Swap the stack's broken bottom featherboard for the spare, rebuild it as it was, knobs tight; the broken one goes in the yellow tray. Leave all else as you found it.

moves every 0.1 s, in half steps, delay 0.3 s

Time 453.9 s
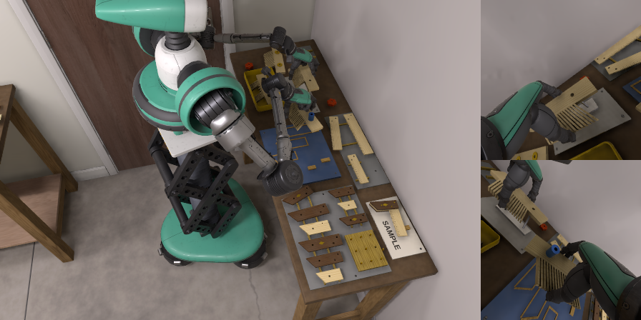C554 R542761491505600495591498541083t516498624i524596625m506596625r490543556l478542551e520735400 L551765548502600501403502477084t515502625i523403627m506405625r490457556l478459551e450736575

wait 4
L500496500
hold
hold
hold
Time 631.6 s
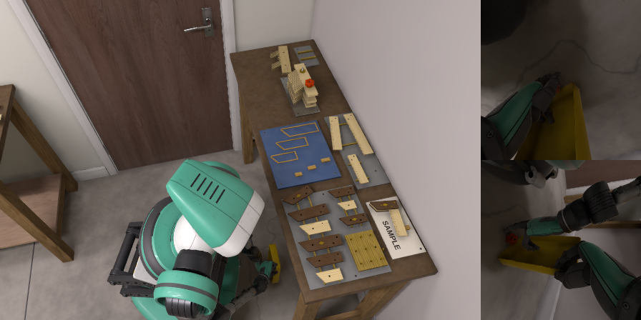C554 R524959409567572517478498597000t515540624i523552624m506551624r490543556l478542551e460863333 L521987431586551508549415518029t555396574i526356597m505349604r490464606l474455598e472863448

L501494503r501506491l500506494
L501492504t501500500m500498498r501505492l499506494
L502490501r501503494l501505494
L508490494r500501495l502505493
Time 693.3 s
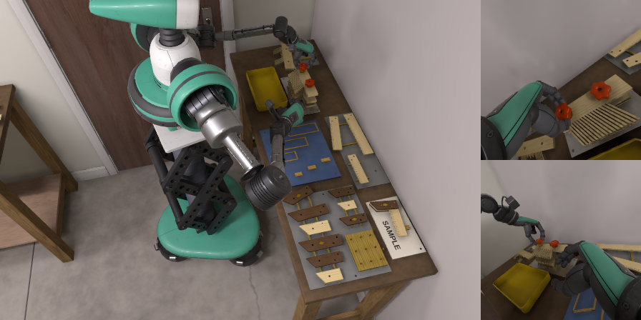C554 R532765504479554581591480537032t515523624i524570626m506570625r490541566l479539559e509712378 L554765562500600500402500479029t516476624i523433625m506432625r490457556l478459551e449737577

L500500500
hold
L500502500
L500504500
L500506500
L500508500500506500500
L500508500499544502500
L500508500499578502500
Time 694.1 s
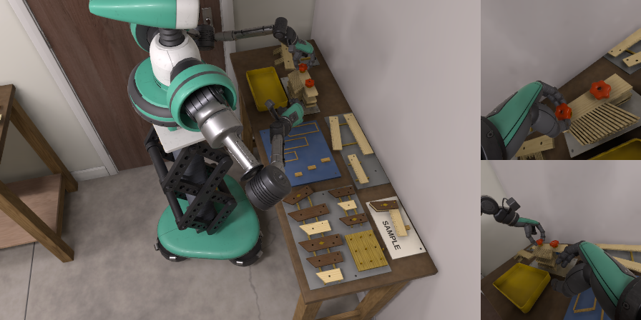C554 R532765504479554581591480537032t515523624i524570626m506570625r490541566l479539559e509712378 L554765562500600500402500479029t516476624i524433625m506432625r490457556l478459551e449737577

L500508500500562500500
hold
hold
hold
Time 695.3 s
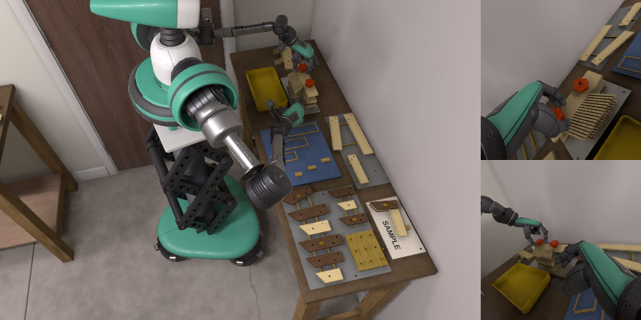C554 R533765504479554581591481537032t515523624i524570626m506570625r490541566l479539559e509712378 L553766556500600500402500518031t515477624i524433626m506431625r490457556l478459551e449736579

L458502541t491492500l500501503
L443502461t497496500r500500504
L471498411t499499500r500500502l500500502
L510498400499500502500r500500502
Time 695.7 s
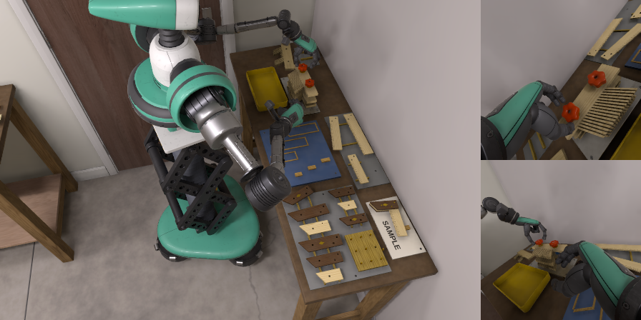C554 R532764503479554581591480537032t515523624i524570626m506570625r490541566l479539559e509712378 L556765568500600500401500517043t517484624i524426625m506426625r490459560l478460554e450733581

L540500458i500509500
L553498539i500502500r500500502l500500502
L527500590r500501501
L487502596501498498500t497498500i500499500l501500501
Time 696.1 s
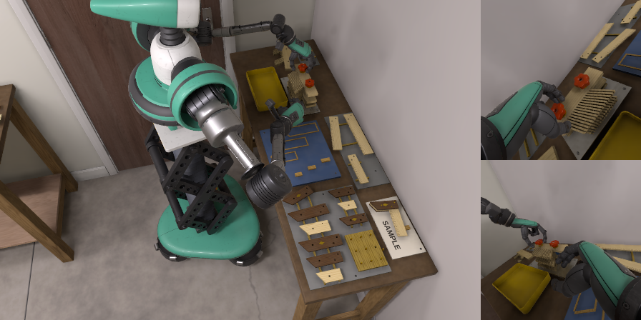C554 R533765504479554581591481537032t515523624i524570626m506570625r490541566l479539559e509712378 L551766557500600500401500516043t514481624i524424625m506423626r490459564l478460557e447736580

L457500539501498498500t492491500
L444502458t498497500e454514515
L473498410t500499500
L512500401499500502500
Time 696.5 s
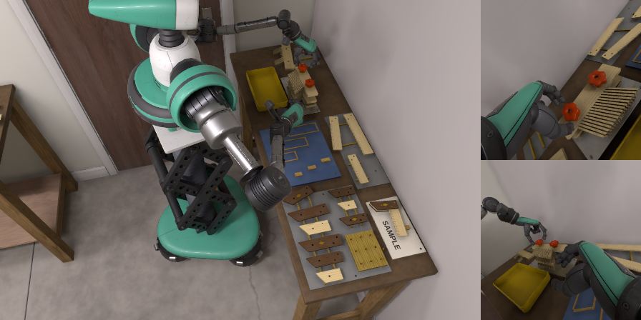C554 R532765503479554581591480537032t515523624i524570626m506570625r490541566l479539559e509712378 L556765569500600500401500516043t516484625i524426625m506425625r490460566l478460559e450733581

L540500458i501509499
L553498539i500502500
L525500589
L483500595501498498500
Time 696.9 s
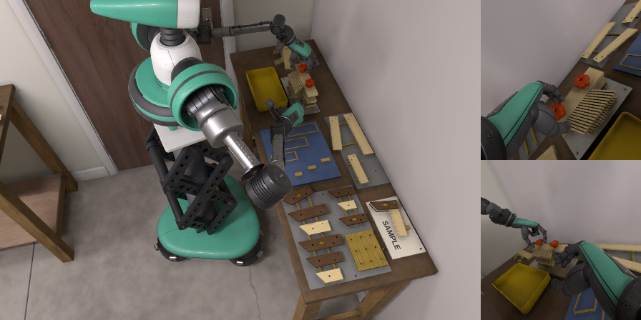C554 R533765504479554581591481537032t515523624i524570626m506570625r490541566l479539559e509712378 L551766557500600500401500515043t515481625i523424626m506423626r490460566l479460559e447736580

L455502538
L446502458t497497500
L476498409500500500500t499499500
L514500402
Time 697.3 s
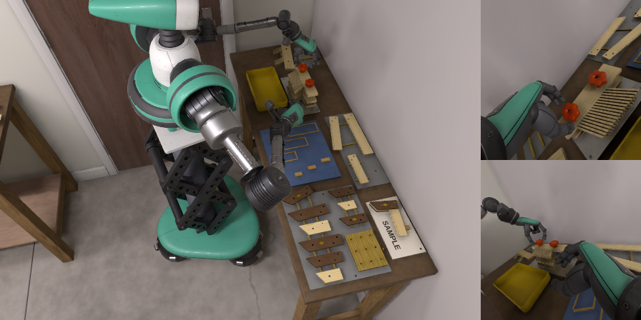C554 R532764503479554581591480537032t515523624i524570626m506570625r490541566l479539559e509712378 L555765569500600501401500514043t517484625i524426626m506425625r490460566l479460559e450733581

L540500458i501509499
L552498541500500500500t501500500i500502500
L522498591
L483502595500498500500i500499500
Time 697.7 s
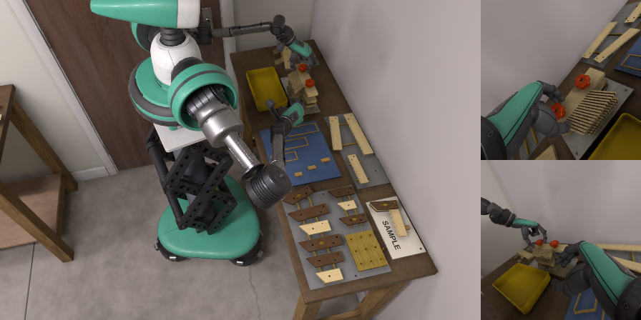C554 R533765504479554581591481537032t515523624i524570626m506570625r490541566l479539559e509712378 L552766557500600500401500513043t514481625i523424626m506423626r490460566l479460559e447736580

L455502538t491491499
L447502456t497497499
L476498409t499499500
L514500400499500502500
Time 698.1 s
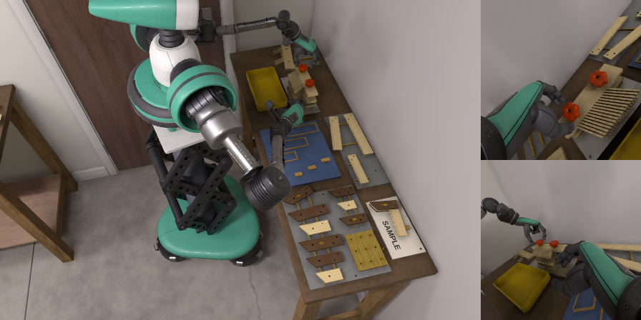C554 R532764503479554581591480537032t515523624i524570626m506570625r490541566l479539559e509712378 L555766569500600500401500512043t517484625i524426626m506425625r490460566l479460559e449733581

L542500459i500509499
L552496541i500502500
L522500591
L481502595501498498500
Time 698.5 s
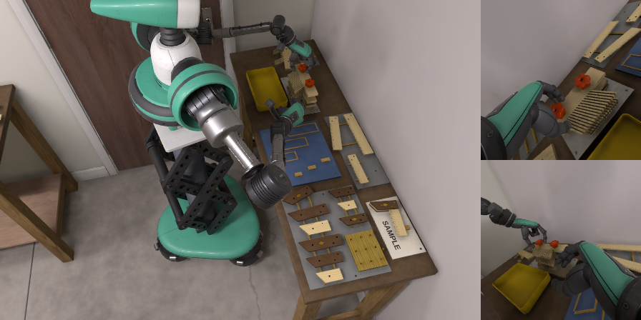C554 R533765504479554581591481537032t515523624i524570626m506570625r490541566l479539559e509712378 L552766557500600500401500512043t515481624i524424625m506423626r490460566l479460559e447737579

L453502538t491491499i500499500
L447500454t498497499e454512513
L478498407500500500500
L516500400i501508500
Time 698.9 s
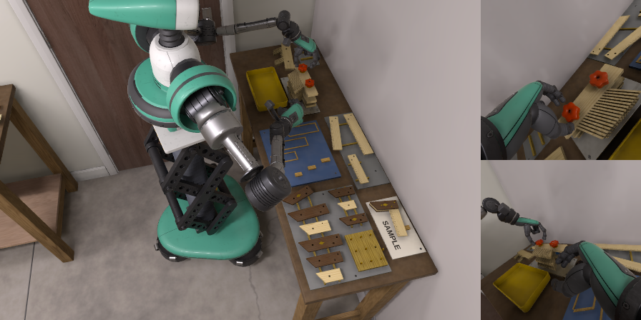C554 R532765503479554581591480537032t515523624i524570626m506570625r490541566l479539559e509712378 L555766569500600500401500511043t517484625i524426625m506425625r490460566l479460559e449734581

L542500460i500509499
L552498543500500500500i500502500
L520498590500498500500
L479500594
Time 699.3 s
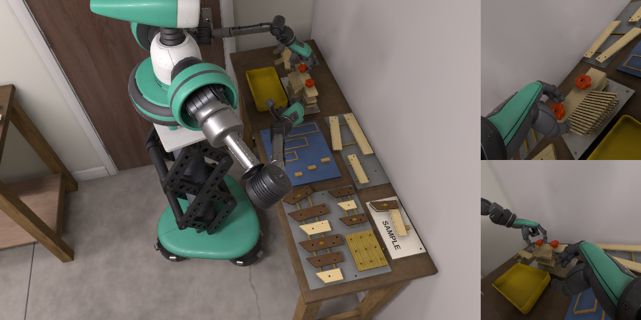C554 R533765504479554581591481537032t515523624i524570626m506570625r490541566l479539559e509712378 L552766556500600500401500510042t515481624i524424626m506423626r490460566l479460559e447736579

L455502538
L448502457
L480498408500500500500
L516500400499500502500
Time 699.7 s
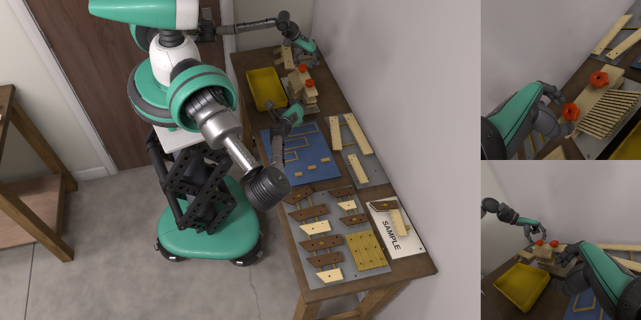C554 R532765503479554581591480537032t515523624i524570626m506570625r490541566l479539559e509712378 L555766569500600501400500509043t516484624i524426625m506425625r490460566l479460559e449733581

L542500460i500509499
L550498543500500500500i500502499
L520500592i500499500
L479502594t497498500i500499500
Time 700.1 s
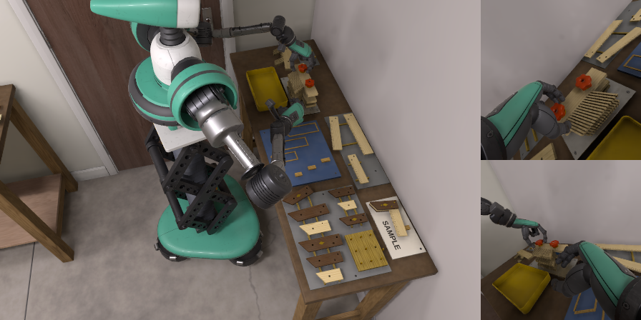C554 R533765504479554581591481537032t515523624i524570626m506570625r490541566l479539559e509712378 L552766557500600500400500509043t515481624i524424626m506423626r490460566l479460559e448736579

L453502536501498498500t491491500
L449500455t498497500
L482498409
L518500401499500502500
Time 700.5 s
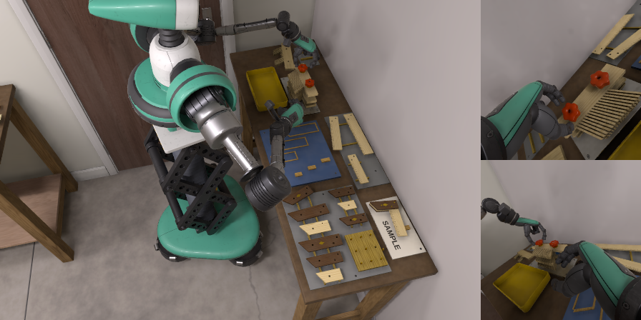C554 R532765503479554581591480537032t515523624i524570626m506570625r490541566l479539559e509712378 L555766569500600500400500508043t516484624i524425625m506425625r490460566l479460559e449733581

L542500460i500509500
L549498544i500502500
L518500591i500499500
L477500593t497498500i500499500
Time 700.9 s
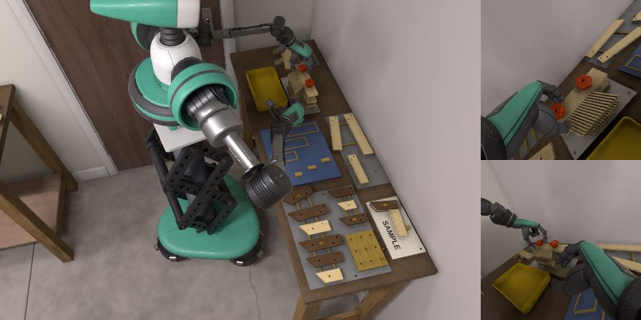C554 R533765504479554581591481537032t515523624i524570626m506570625r490541566l479539559e509712378 L552767556500600500400500507042t514481624i524424625m506423626r490460566l479460559e448737578

L453502536501498498500t491491499
L450502453t498497500
L483500407e498514487
L520500401t501500500
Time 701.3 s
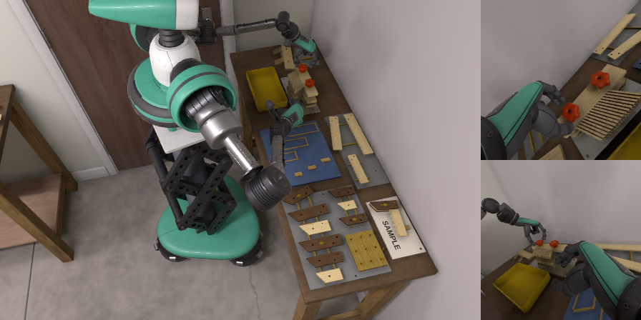C554 R532765503479554581591480537032t515523624i524570626m506570625r490541566l479539559e509712378 L555766569500600500400500507043t516484625i524425625m506425625r490460566l479460559e449734580

L543500463499502502500i501509499
L549498544i500502500
L518500591500498500500
L476500593i500499500
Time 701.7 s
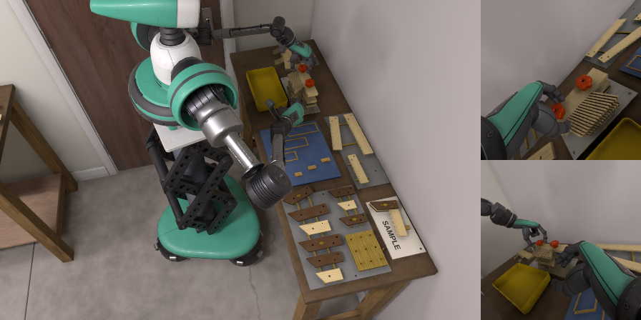C554 R533765504479554581591481537032t515523624i524570626m506570625r490541566l479539559e509712378 L552767556500600500400500506042t514481625i523424625m506423626r490460566l479460559e448736579

L451502535
L450502453t497497500
L485500407500500500500t499499500
L522500402
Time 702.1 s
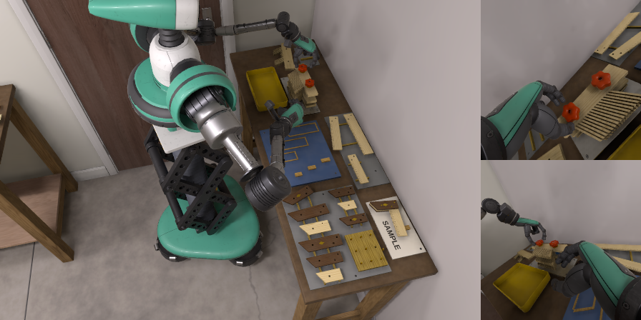C554 R532765503479554581591480537032t515523624i524570626m506570625r490541566l479539559e509712378 L555766569500600501400500505043t517484625i524426625m506425625r490460566l479460559e449734581

L543500463499500502500i500509500
L549496544i500502500
L515498593
L480500599i500499500
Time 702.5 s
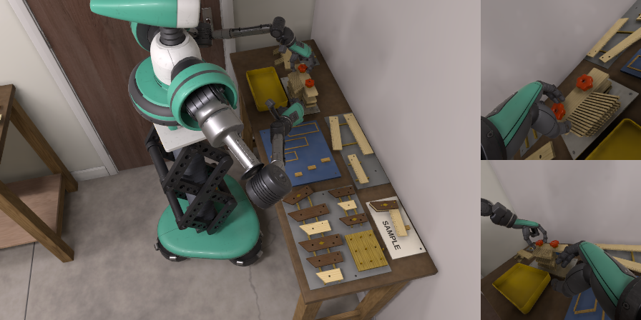C554 R533765504479554581591481537032t515523624i524570626m506570625r490541566l479539559e509712378 L552767557500600500400500505043t515481624i524424625m506423626r490460566l479460559e448737578

L476502572t491491499
hold
L498498499t500499500
hold
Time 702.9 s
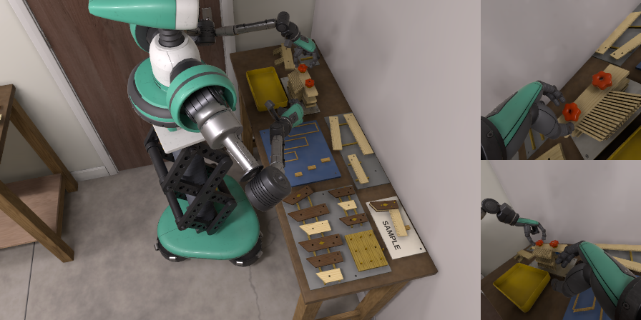C554 R532764503479554581591480537032t515523624i524570626m506570625r490541566l479539559e509712378 L555766569500600501400500504043t516484625i524426625m506425625r490460566l479460559e449734580

Lt501501500
hold
L499502504
hold
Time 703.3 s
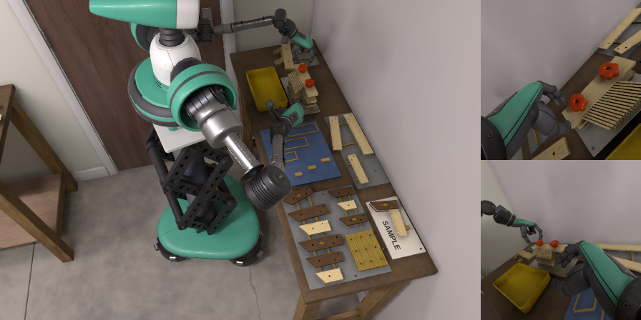C554 R532765504479554581591480537032t515523624i524570626m506570625r490541566l479539559e509712378 L554766572500600500400500504040t514480624i524426625m506425625r490460566l479460559e447734582

hold
hold
L474500461
L458500424500498500500
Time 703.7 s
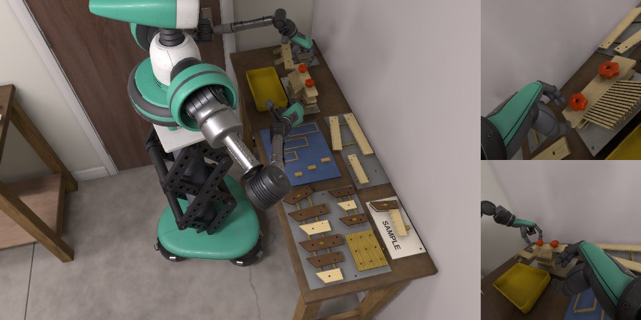C554 R532765504479554581591480537032t515523624i524570626m506570625r490541566l479539559e509712378 L554767573500600500400500504041t515481624i524426625m506425625r490460566l479460559e447734582

L485500405
L523500407i501509499
L544500465i500509499
L548498546500500500500i500502500
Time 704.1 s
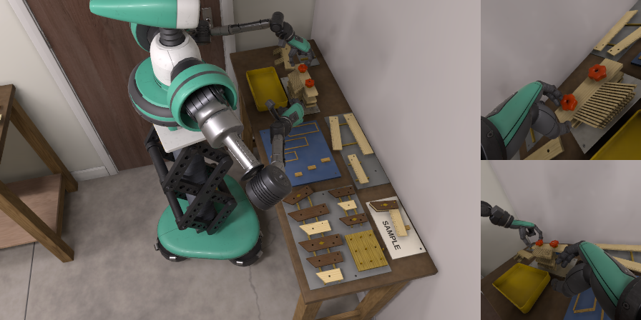C554 R533765504479554581591481537032t515523624i524570626m506570625r490541566l479539559e509712378 L550766566501600501400501503045t515481624i523417626m506425625r490460566l479460559e444736581

L513500592
L474500592i500499500
L452500533501498498500t492491500i500499500
L452502452t498496500e462514509
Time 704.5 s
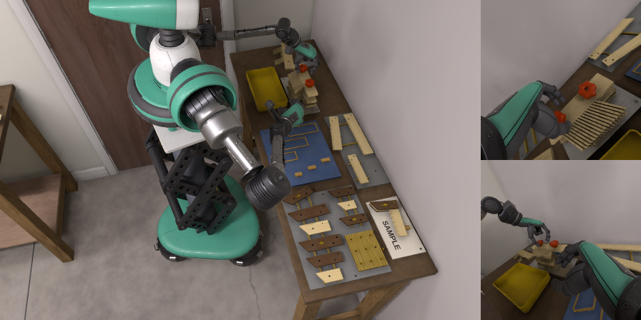C554 R532764503479554581591480537032t515523624i524570626m506570625r490541566l479539559e509712378 L557767559500600500400500503043t518484624i524427625m506425625r490460566l479460559e452736577

L487500408t500499500
L524500403
L545500464i500510499
L548498548500500500500i500502500
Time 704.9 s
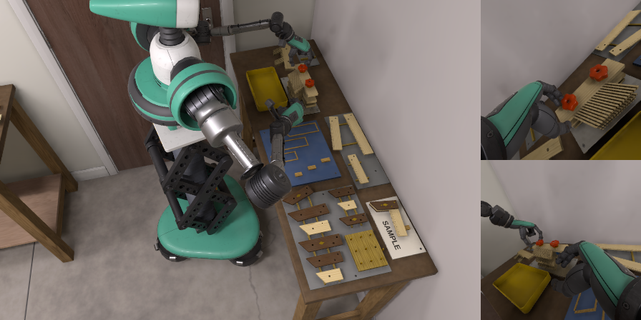C554 R532765505479554581591481537032t515523624i524570626m506570625r490541566l479539559e509712378 L550767567501600501400501501044t515481624i523418626m506425625r490460566l479460559e444736582

L513500594500498500500
L472500592500498500500t496498500
L450502533t491491500
L453500450t497497500
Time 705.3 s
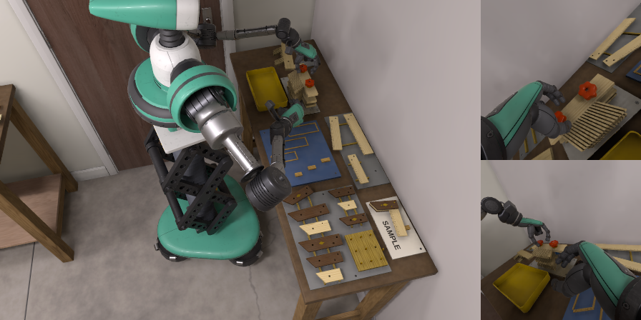C554 R532764503479554581591480537032t515523624i524570626m506570625r490541566l479539559e509712378 L557767559500600500400500502042t519483625i524427625m506425625r490460566l479460559e452735577

L489498407t500499500
L526500401499500502500
L546500460i501511499
L547496546i500502500
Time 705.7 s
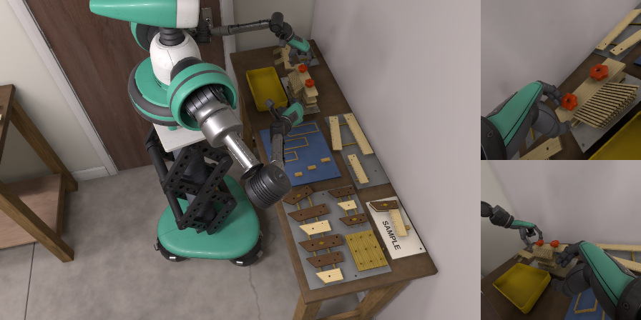C554 R532765505479554581591481537032t515523624i524570626m506570625r490541566l479539559e509712378 L550767567500600501400500500044t515481625i522419626m506425625r490460566l479460559e444736582

L510498591
L469502593501498498500
L451502535t491492499i500499500
L453502450t497497499
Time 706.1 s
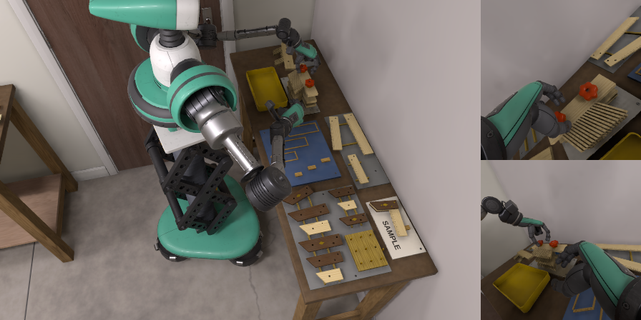C554 R532764503479554581591480537032t515523624i524570626m506570625r490541566l479539559e509712378 L557767559499600500400499500043t519483625i524427625m506425625r490460566l479460559e452736577

L489498407500500500500
L524500401i501507499
L524500455t500501500i501512499
L510496536i500504499
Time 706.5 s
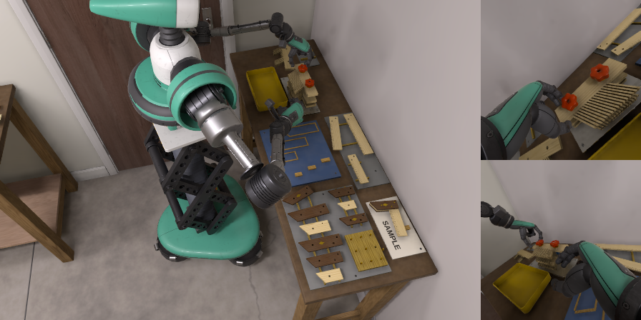C554 R532765505479554581591481537032t515523624i524570626m506570625r490541566l479539559e509712378 L550767567501600501400501498044t516481624i522419626m506425625r490460566l479460559e444736581

L501498552i501500500
hold
hold
hold
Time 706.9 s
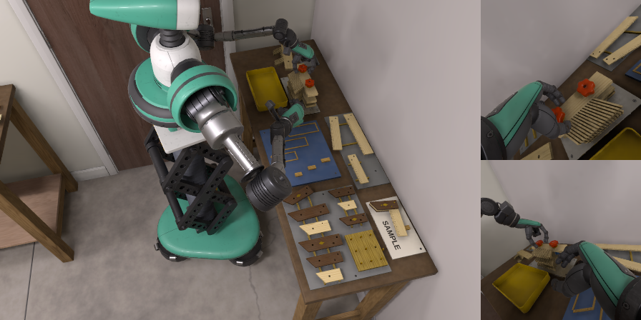C554 R533765503479554581591480537032t515523624i524570626m506570625r490541566l479539559e509712378 L554767559500600501400500499040t515481624i523427625m506425625r490460566l479460559e448737578

hold
hold
hold
hold
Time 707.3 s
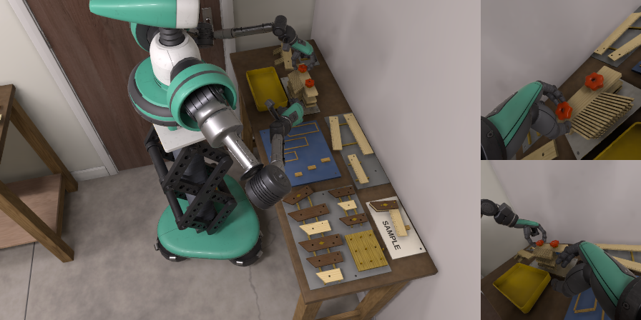C554 R532765504479554581591481537032t515523624i524570626m506570625r490541566l479539559e509712378 L553767563500600500400500499041t515481624i524426625m506425625r490460566l479460559e448737579

L499500502500528500500t500502500i499498500m500498500
L500498500500552500500
L499496502500540500500
hold
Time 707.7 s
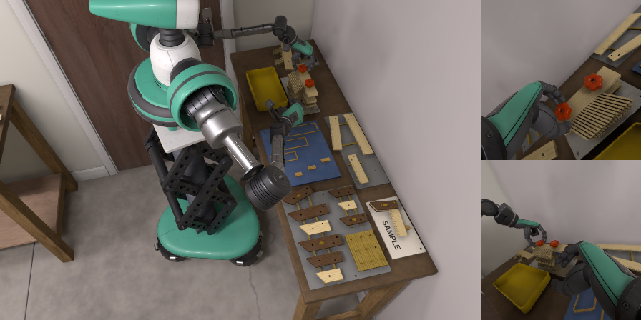C554 R532765504479554581591480537032t515523624i524570626m506570625r490541566l479539559e509712378 L553767563500600500400500499041t515481624i524426625m506425625r490460566l479460559e448737579

L500500500
hold
hold
hold
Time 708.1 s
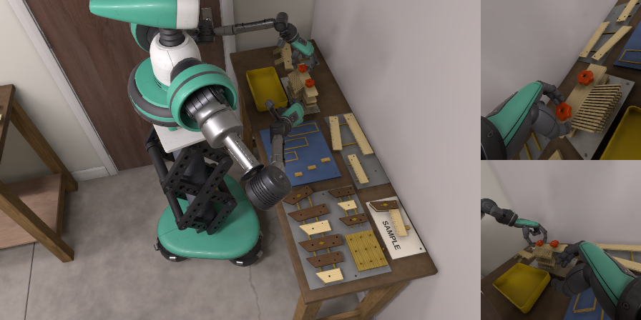C554 R532765504479554581591480537032t515523624i524570626m506570625r490541566l479539559e509712378 L553767563500600501403500524044t515483624i523424625m506423625r490460566l479460559e448734581

hold
L501500498
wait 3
Lt500495501i500504501m500505500
hold
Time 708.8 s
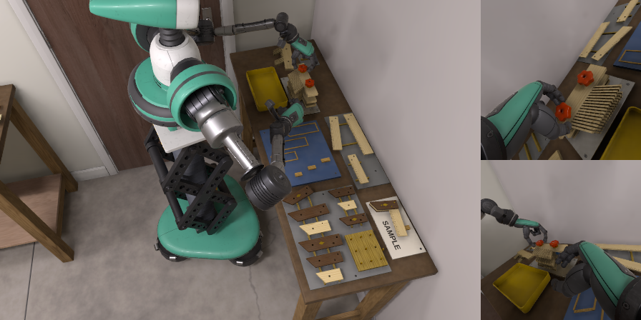C554 R532765504479554581591480537032t515523624i524570626m506570625r490541566l479539559e509712378 L553767562500600500403500523045t515483624i523424625m506423625r490460566l479460559e449734580

Lt500495500i500505500m500505500
Lt500494500i500507500m500505500
Lt500499500i500507500m500505500
Lm500505500
Lt501491498i500504499m500504499
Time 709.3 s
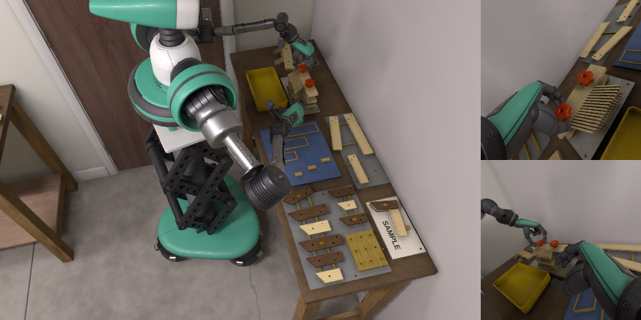C554 R532765504479554581591480537032t515523624i524570626m506570625r490541566l479539559e509712378 L553767562500600500403500523035t515479625i523428626m506429625r490460566l479460559e449734580

Lt502475493i499510496m500510496r500499498l500500498
Lt504462486i498517494m499516493r500500497
Lt504460483i498519493m499518492l500500497
L500498500t504460484i497520494m499519492r500500497
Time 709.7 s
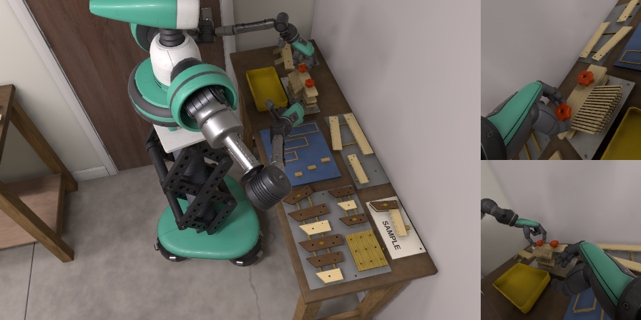C554 R532765504479554581591480537032t515523624i524570626m506570625r490541566l479539559e509712378 L554767562500600500403500523032t515478625i524432626m506432626r490460566l479460559e449734580

Lt504461484i497520493r500500497l501499498
Lr500500497l501499498
Lt503468488i498517495m500515494r500500497l501499498
Lt502472491i498514496m501513495l500500498
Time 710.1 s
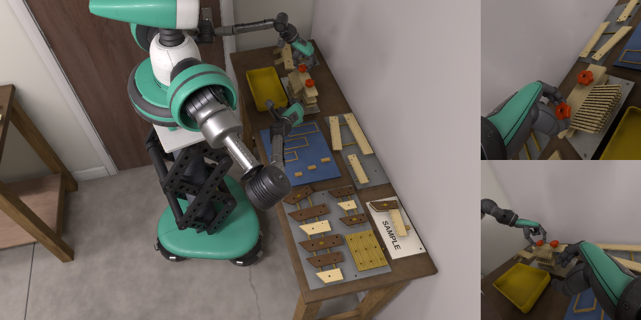C554 R532765504479554581591480537032t515523624i524570626m506570625r490541566l479539559e509712378 L553767562500600500403500523029t515476624i524432625m505432625r490460562l479460556e449734580

L500498500500512500500r500499497l500500498
L500498500500530500500i498515496l500500498
L500498500500544500500t501470489i498516495m500515494
L501498498498548499500t500466487i498518494m499516493r499499499l500499499
L499498497498538499500t500463485i498521493m499517493
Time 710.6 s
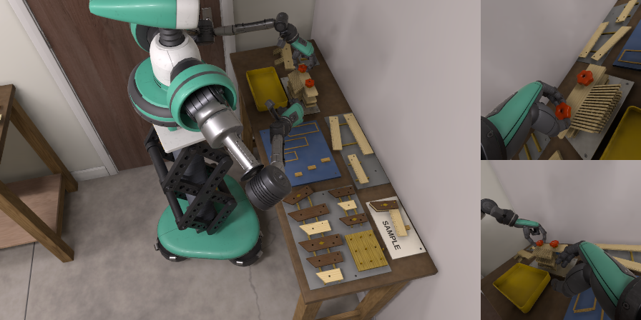C554 R532765504479554581591480537032t515523624i524570626m506570625r490541566l479539559e509712378 L553767562500600500403500526029t516476624i523432625m506432625r490460559l479459553e449734580

L497498495500520500500t500461484i498522493r500499499
Lt499462484i498522492r500499499
Lt498462484l500500499
hold
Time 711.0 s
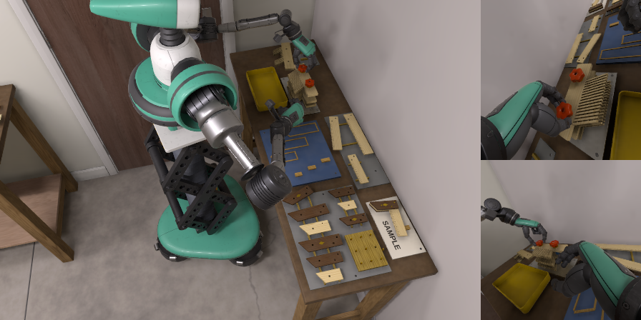C554 R533765504479554581591481537032t515523624i524570626m506570625r490541566l479539559e509712378 L554767563500600500415500553027t519475624i523431626m505434625r490459557l478459552e452731581

Lt498480494i499512497m501508497
L497496495t501500500i500500501m500501500l500500501
Lt500501500i500499500m500499500
Lt500501500i500499500m500499500
Lt500501499i500498499m500498499
Lt500502500i500497500m500498500
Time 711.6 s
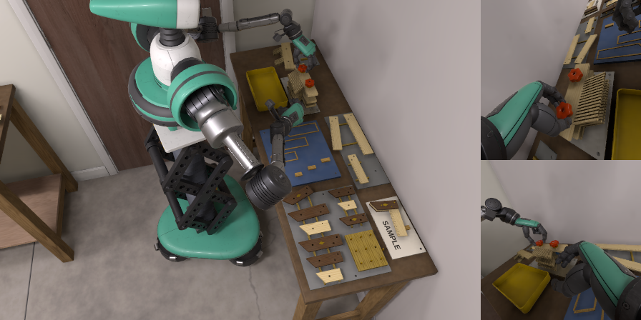C554 R533765504479554581591481537032t515523624i524570626m506570625r490541566l479539559e509712378 L554767563500600500416500555029t519476624i523430626m505434625r490458556l478458551e453731581

Lt499507500i500492500m501491500r500501504l501502502
Lt497513500i500488500m501484500l500501502
L498488499t497515500i501485500m502480499r500503505l501502505
L500468500i501490500m501487500r500501505l501501504
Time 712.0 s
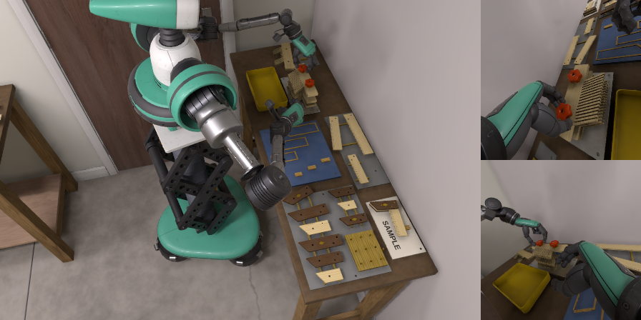C554 R532765504479554581591480537032t515523624i524570626m506570625r490541566l479539559e509712378 L554767562500600500417500555035t519479624i523428626m505431625r490458556l478458552e453731581

L500448506m501495500r500500504l500500503
L495436515500496500500r500499503l500500503
L492454539502486501500m500501500r500500502l500500502e489478524
L486494571503476499500r500500502
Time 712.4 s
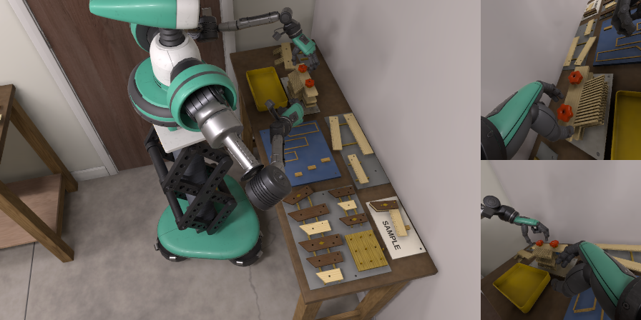C554 R532765504479554581591480537032t515523624i524570626m506570625r490541566l479539559e509712378 L554764562500600500417500555066t516493624i524413626m506412625r490460562l479461556e453730581

L481528595503468499500l501500501
L479544600504466499500
L482550599504468499500
L483552595504468499500
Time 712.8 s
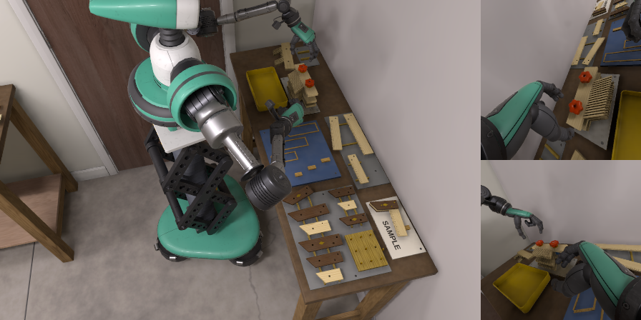C554 R532765504479554581591480537032t515523624i524570626m506570625r490541566l479539559e509712378 L552756570500600501412500547069t515495624i524412626m506411625r490460565l478461559e451727586

L483554595505468497500
L482554593505468497500
L483556589504470499500
L485556583504472499500
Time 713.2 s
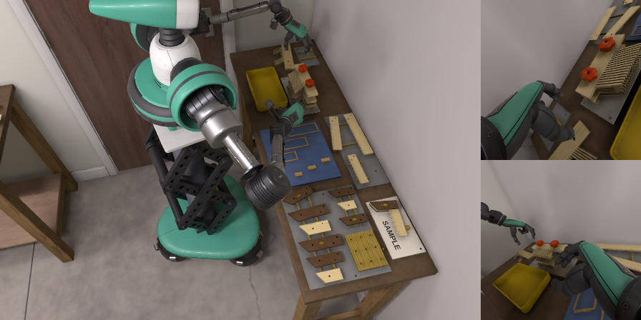C554 R532765504479554581591480537032t515523624i524570626m506570625r490541566l479539559e509712378 L548766592500600504403499525069t515495624i524412626m506411625r490460566l479461559e443728588

L489552564504478499500
L493542537503486499500
L497530518503494499500
L498516506
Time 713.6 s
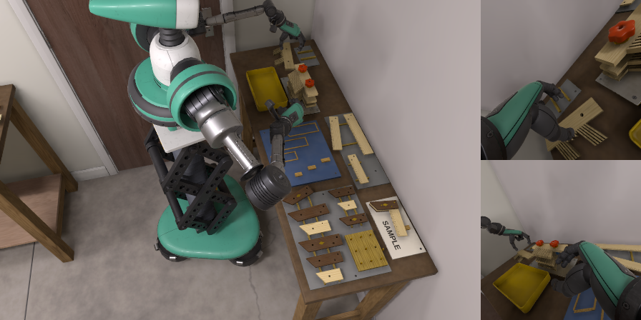C554 R532765504479554581591480537032t515523624i524570626m506570625r490541566l479539559e509712378 L544777611500600507400500503069t515495624i524412626m506411625r490460566l479461559e439730589

L500506500
L501502498
hold
hold
